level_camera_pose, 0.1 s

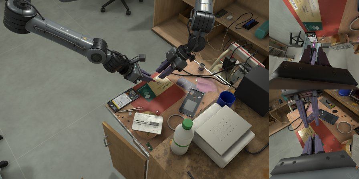R 51 806 667, 68 71 18, 26 0 -96, 11. L 110 793 682, -65 73 -18, 27 0 -96, 26. Camera 1696, -1 80 60, 100 1 0
R513702417568571518526500404011 L527698420435573482527500404026

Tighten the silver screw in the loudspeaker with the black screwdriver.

R513702417568571518526500404000 L524702419
